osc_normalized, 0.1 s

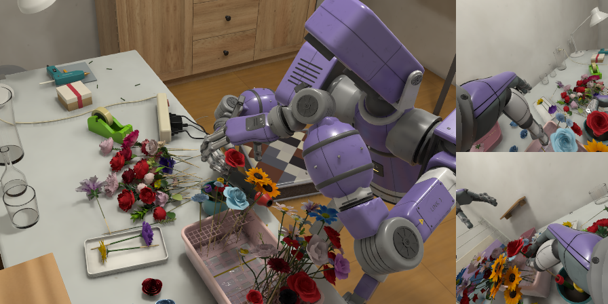R 309 -262 874, 25 93 -26, 97 -25 6, 0, tips 15 40 124, 23 54 126, 7 55 125, -10 40 64. L 425 -161 1051, 0 -30 -95, -73 66 -20, 96, tips 15 12 123, 21 -106 124, 4 -106 125, -13 -107 122. Base. Camera 1058 392 1737, -58 -52 -63, -70 71 6

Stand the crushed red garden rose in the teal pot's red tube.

[-0.001, -0.008, -0.040, 0.000, 0.000, 0.000, 1.00, 0.000, 0.000, 0.000, 0.000, 0.000, 0.000, 0.000, 0.000, 0.000, 0.000, 0.000, 0.000, 0.000, 0.000, 0.000, 0.000, 0.000, 0.000, -1.00, 0.000, 0.000, 0.000, 0.000, 0.000, 0.000, 0.000, 0.000, 0.000, 0.000, 0.000, 0.000, 0.000, 0.000, 0.000]
